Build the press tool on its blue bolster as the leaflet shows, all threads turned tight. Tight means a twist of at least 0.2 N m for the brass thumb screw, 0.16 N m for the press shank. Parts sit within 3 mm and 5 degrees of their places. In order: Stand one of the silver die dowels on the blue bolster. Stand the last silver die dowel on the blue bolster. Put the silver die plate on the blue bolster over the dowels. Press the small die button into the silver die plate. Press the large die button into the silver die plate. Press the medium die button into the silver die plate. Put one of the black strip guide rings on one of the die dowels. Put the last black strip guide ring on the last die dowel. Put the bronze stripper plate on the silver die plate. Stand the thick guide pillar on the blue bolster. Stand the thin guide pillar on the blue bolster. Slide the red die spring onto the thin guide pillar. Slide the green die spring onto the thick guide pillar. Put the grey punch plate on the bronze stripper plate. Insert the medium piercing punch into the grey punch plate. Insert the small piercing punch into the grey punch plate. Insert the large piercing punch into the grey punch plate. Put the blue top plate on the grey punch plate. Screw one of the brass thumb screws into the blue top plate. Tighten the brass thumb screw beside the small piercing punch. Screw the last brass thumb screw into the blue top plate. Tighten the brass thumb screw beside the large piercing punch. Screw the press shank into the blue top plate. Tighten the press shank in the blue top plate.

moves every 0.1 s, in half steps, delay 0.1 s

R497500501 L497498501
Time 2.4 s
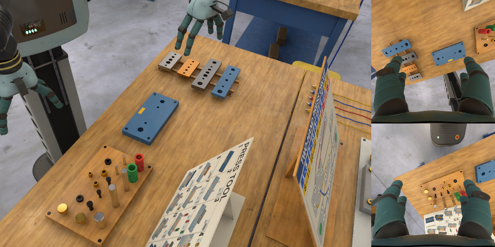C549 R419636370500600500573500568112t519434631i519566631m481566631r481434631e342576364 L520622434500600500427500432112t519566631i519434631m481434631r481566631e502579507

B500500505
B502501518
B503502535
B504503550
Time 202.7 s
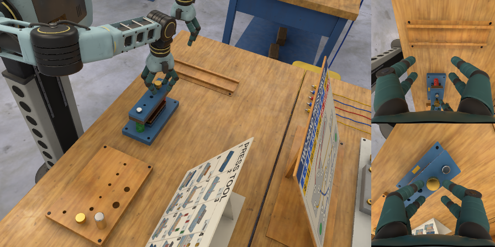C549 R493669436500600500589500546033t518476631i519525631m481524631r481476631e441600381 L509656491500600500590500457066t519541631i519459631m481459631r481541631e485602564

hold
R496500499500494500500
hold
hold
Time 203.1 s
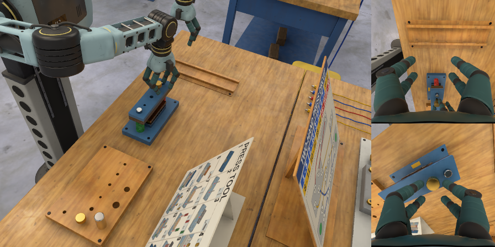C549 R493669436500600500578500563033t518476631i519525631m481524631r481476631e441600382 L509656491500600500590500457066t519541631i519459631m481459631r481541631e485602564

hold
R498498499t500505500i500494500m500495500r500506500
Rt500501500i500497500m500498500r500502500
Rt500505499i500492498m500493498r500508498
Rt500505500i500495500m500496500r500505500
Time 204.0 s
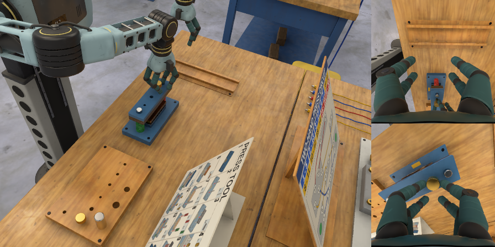C549 R493669436500600500579500562025t518479631i519520631m481518631r481484631e441600382 L509656491500600500590500457066t519541631i519459631m481459631r481541631e485602564

R481500492500600500500t500507499i500490498m500494498r500506498e492486491
R477498493500630500500t500507498i500490497r500506497e490478491
R472498496500650500500t500506498i500490497m500494497r500506497
R472498502500660500500
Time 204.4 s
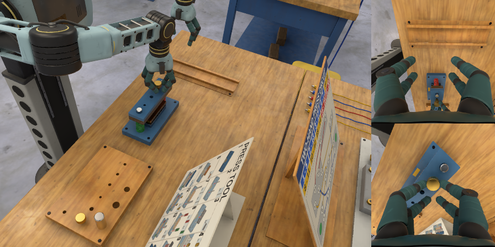C549 R491669436500600500599500515021t518481631i519519631m481513629r481489629e440599381 L509656491500600500590500457066t519541631i519459631m481459631r481541631e485602564

R473498506500664500500m500498499
R473498513500666500500r500501500
R478498516500666500500e500476513
R481500519500666500500e502472520
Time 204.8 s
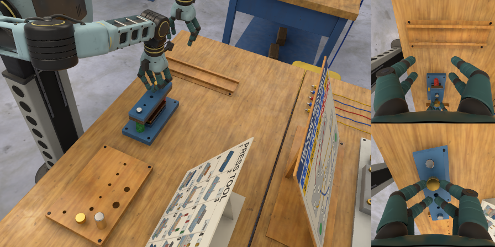C549 R488669437500600500575500434021t518481631i519519631m481510628r481491628e439595380 L509656491500600500590500457066t519541631i519459631m481459631r481541631e485601564

R487498523500664500500
R492498525500664500500
R497498524500664500500
R503498524500666500500
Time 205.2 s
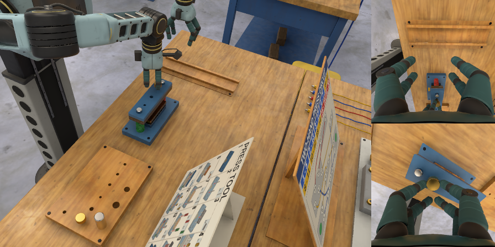C549 R486669440500600500497500400021t518481631i519519631m481510628r481492628e440591383 L509656491500600500590500457066t519541631i519459631m481459631r481541631e485602564

R508498521501666498500e510476536
R513500519501666498500e509476538
R517498514501664498500e507476538
R520500510500664500500e507480538
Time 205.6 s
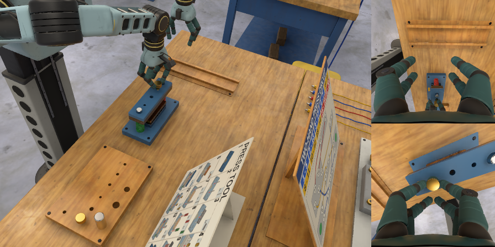C549 R488669444500600500421500439021t518481631i519518631m481510628r481492628e441588388 L509656491500600500590500457066t519541631i519459631m481459631r481541631e485602564

R522498505500664500500
R521498498500666500500
R521498494501666498500
R521498488501666498500
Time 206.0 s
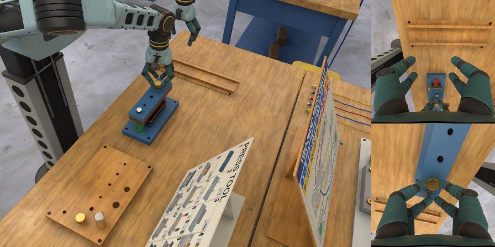C549 R491669444500600500402500522021t518481631i519518631m481510628r481492628e442584394 L509656491500600500590500457066t519541631i519459631m481459631r481541631e485601564

R515498484500664500500
R513498479500664500500
R507498477500664500500e493472529
R504498474500662500500
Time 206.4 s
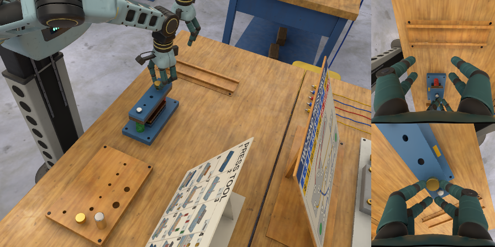C549 R494669442500600500454500589021t518481631i519518631m481510628r481492628e441581397 L509656491500600500590500457066t519541631i519459631m481459631r481541631e485601564

R499498477500646500500
R496498480500622500500t500505499i500493498
R494498486498582499500t500502499i500498499
Rt500499500i500501500m500501500r500499500
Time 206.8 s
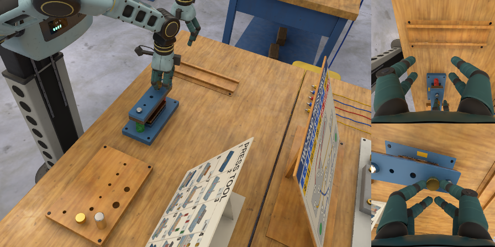C549 R495669439500600500528500596021t518481631i519518631m481510628r481492628e439576401 L509656491500600500590500457066t519541631i519459631m481459631r481541631e485602564

Rt500497500i500503500m500503500r500497500
R498500499500502500500t500494500i500504500m500506500r500494500
R499500502500474500500t500494500i500505500m500510502r500488502
R500500508500440500500t500498500i500503500m500510502r500488502
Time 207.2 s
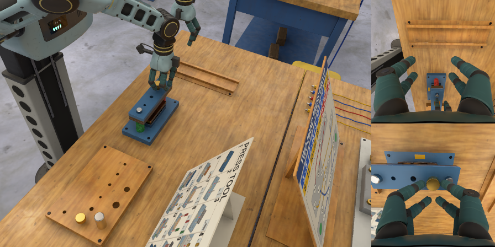C549 R495669438500600500539500592029t518477631i519522631m481514628r481488628e439575402 L509656491500600500590500457066t519541631i519459631m481459631r481541631e485602564

R500498515500400500500m500508502r500490502
R498498520500368500500m500506502
R493498523500350500500
R489498522500340500500r500498501
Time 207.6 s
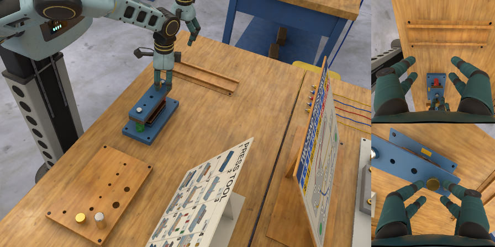C549 R495669441500600500488500599032t518476631i519524631m481523631r481477630e440578400 L509656491500600500590500457066t519541631i519459631m481459631r481541631e485602564

R483500520500338500500
R480500517502336501500
R477498514502336501500
R472498508502336501500
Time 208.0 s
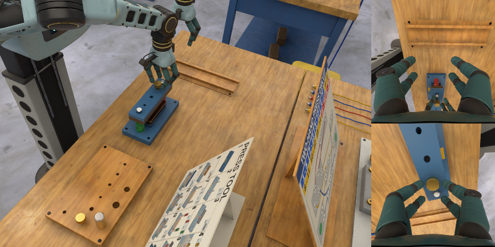C549 R493669444500600500417500555032t518476631i519524631m481524631r481476631e441582397 L509656491500600500590500457066t519541631i519459631m481459631r481541631e485602564

R472498502501336498500e499520470
R471500497501336498500e497518470
R473500492501336498500
R474500488500336500500
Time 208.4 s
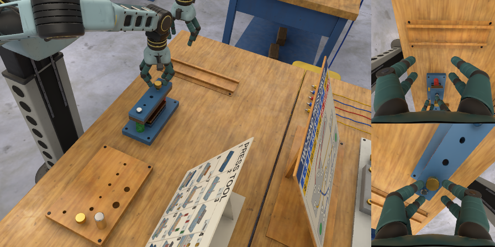C549 R489669444500600500404500471032t518476631i519524631m481524631r481475631e441586392 L509656491500600500590500457066t519541631i519459631m481459631r481541631e485602564

R479500481500334500500
R484498478500336500500
R487498475500336500500
R493498475500336500500e492524470
